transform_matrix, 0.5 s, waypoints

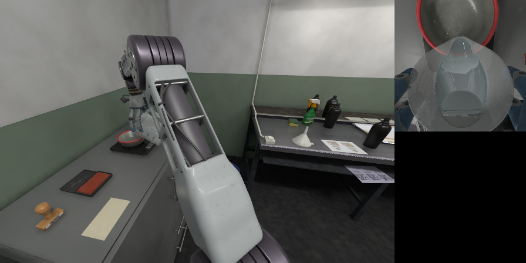R 942 -224 144, -7 -3 -100, 47 -88 0, 111, tips 18 -64 147, 18 63 146, -18 60 147, -18 -59 147. Base. Camera 299 120 466, 57 -67 -48, -76 -65 0
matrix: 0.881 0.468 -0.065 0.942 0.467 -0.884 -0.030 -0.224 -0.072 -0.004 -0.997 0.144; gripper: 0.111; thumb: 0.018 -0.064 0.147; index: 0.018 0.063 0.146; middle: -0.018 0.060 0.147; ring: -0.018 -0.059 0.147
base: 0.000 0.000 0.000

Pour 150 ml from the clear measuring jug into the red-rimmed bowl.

matrix: 0.880 0.468 -0.078 0.943 0.466 -0.884 -0.042 -0.224 -0.088 0.001 -0.996 0.147; gripper: 0.096; thumb: 0.018 -0.037 0.149; index: 0.018 0.019 0.145; middle: -0.018 0.018 0.145; ring: -0.018 -0.018 0.145
